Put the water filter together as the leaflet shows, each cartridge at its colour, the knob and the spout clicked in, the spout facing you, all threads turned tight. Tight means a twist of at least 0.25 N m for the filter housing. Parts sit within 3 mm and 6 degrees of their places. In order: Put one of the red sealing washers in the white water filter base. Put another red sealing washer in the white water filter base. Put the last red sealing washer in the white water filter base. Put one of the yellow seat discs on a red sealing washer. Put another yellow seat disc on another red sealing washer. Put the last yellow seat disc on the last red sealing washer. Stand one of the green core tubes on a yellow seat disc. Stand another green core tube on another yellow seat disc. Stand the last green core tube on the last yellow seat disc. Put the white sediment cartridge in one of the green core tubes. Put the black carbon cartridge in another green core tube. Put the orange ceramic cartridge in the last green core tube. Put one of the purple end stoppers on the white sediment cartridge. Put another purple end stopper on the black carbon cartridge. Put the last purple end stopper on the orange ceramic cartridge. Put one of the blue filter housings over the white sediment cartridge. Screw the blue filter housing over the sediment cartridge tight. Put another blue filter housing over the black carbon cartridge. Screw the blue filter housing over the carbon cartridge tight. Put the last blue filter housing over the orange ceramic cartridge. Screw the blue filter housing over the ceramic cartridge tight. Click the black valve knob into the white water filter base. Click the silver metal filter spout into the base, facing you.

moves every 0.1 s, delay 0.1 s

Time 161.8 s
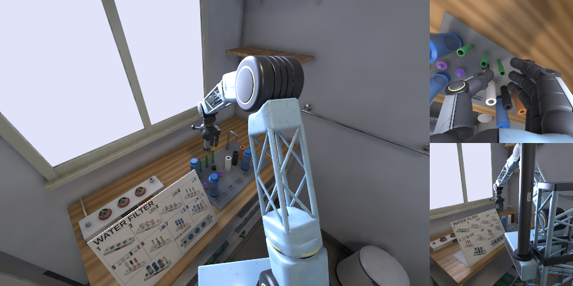C541 R494668438503599512528488595031t500472676i530526678m500526678r470526678e527537339

R506502501500499499500
R501501500
hold
hold
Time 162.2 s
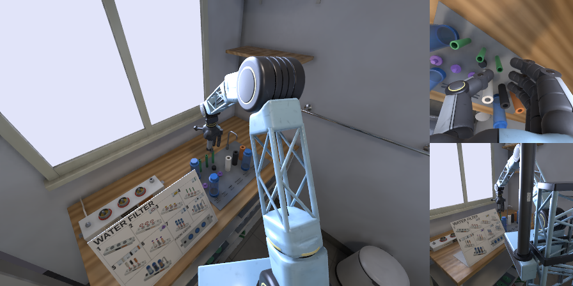C541 R496669438503599512527488596031t500472676i530526678m500526678r470526678e527537340

hold
R501505500t500501500i500499500m500499500r500499500
R501512500
R501519500
R501522500
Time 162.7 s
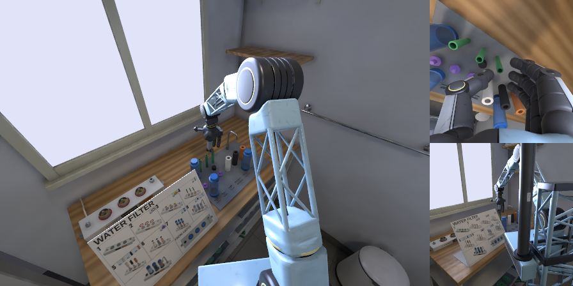C541 R496672439503599512527488596029t500472676i530525678m500525678r470525678e527539342

R501517500
R500510500
R500504500
hold
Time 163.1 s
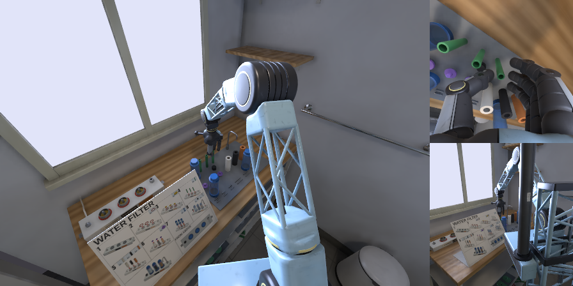C541 R496678439503599512527488596029t500473676i530525678m500525678r470525678e526540344

hold
hold
Rt500502500i500499500m500499500r500499500
Rt500505500i500496500m500496500r500496500
Rt500505500i500492500m500492500
